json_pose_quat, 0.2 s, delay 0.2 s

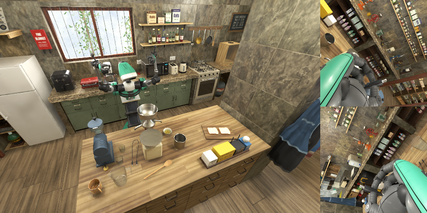R 546 -204 721, 43 90 5, 87 -40 -29, 0, tips 18 35 106, 19 56 108, 7 45 63, -10 44 56, -23 42 51. L 418 197 718, 42 -91 4, -87 -39 29, 1, tips 18 -35 106, 20 -56 108, 6 -46 63, -10 -44 56, -23 -42 51. Base. Camera 1846 -218 1155, -76 30 -58, 36 93 0
{"right": {"position": [0.546, -0.204, 0.721], "rotation": [0.473, -0.630, -0.279, -0.549], "gripper": 0.000, "thumb": [0.018, 0.035, 0.106], "index": [0.019, 0.056, 0.108], "middle": [0.007, 0.045, 0.063], "ring": [-0.010, 0.044, 0.056], "little": [-0.023, 0.042, 0.051]}, "left": {"position": [0.418, 0.197, 0.718], "rotation": [0.471, 0.632, -0.285, 0.545], "gripper": 0.001, "thumb": [0.018, -0.035, 0.106], "index": [0.020, -0.056, 0.108], "middle": [0.006, -0.046, 0.063], "ring": [-0.010, -0.044, 0.056], "little": [-0.023, -0.042, 0.051]}, "base": [0.000, 0.000, 0.000]}

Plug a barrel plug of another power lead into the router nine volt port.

{"right": {"position": [0.547, -0.204, 0.721], "rotation": [0.473, -0.631, -0.279, -0.549], "thumb": [0.019, 0.044, 0.102], "index": [0.021, 0.048, 0.103], "ring": [-0.010, 0.043, 0.055], "little": [-0.022, 0.042, 0.051]}, "left": {"position": [0.419, 0.197, 0.718], "gripper": 0.000, "thumb": [0.020, -0.044, 0.102], "index": [0.021, -0.047, 0.103], "little": [-0.022, -0.042, 0.051]}, "base": [0.001, -0.112, 0.001]}
